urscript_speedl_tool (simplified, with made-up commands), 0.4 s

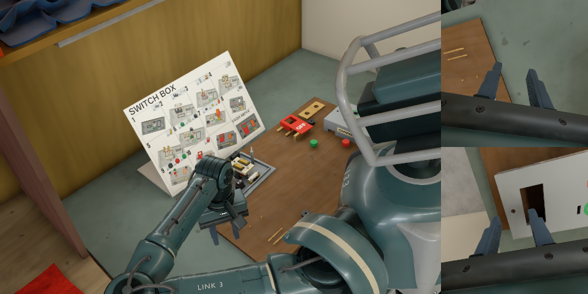R 424 861 1064, 0 100 0, -73 0 68, 42. L -85 814 639, 0 100 0, -96 0 -28, 39. Base. Camera 957, -8 64 76, 99 12 0

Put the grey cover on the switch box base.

right: speedl(in_tool([-0.001, -0.001, 0.013, 0.00, 0.00, 0.00]), a=5)
right: rq_move(151)
left: speedl(in_tool([0.000, 0.000, 0.000, 0.00, 0.00, 0.00]), a=5)
left: rq_move(165)
set_base([0.000, 0.000, 0.000])
